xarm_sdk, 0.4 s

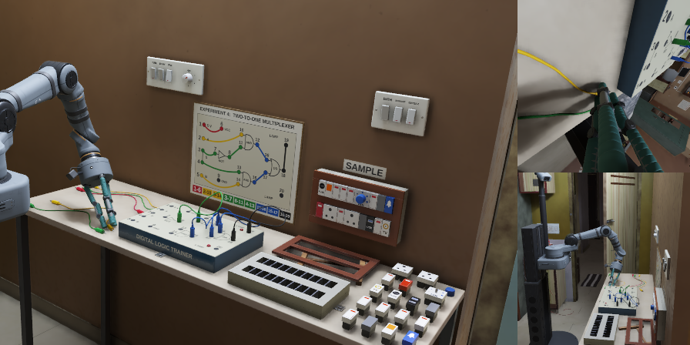R 500 17 21, -24 -60 -76, 66 -68 33, 22. Base. Camera -688 -1132 682, 84 46 -28, 49 -87 7
arm.set_servo_cartesian([500.2, 17.2, 21.0, 156.8, 33.8, 30.6])
arm.set_gripper_position(144)
base.move(0.0, 0.0, 0.0)

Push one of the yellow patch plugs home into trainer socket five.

arm.set_servo_cartesian([501.9, 14.6, 12.1, 156.8, 33.4, 30.4])
arm.set_gripper_position(2)
base.move(0.0, -0.1, 0.0)
